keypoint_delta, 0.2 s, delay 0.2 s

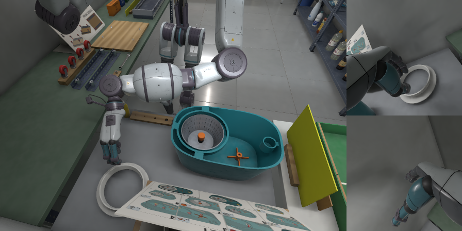R -293 -30 386, 29 43 -85, -92 -11 -37, 119, tips 21 -14 152, 30 130 154, 6 130 155. L -228 621 315, 6 94 -34, -12 34 93, 33, tips 21 -31 153, 34 -85 155, 9 -85 154. Camera 749, -2 78 63, 100 2 0

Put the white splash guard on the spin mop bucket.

R500499500501501500501501500t500500500 L501525503499498489499498498t500500500i500500500m500499500
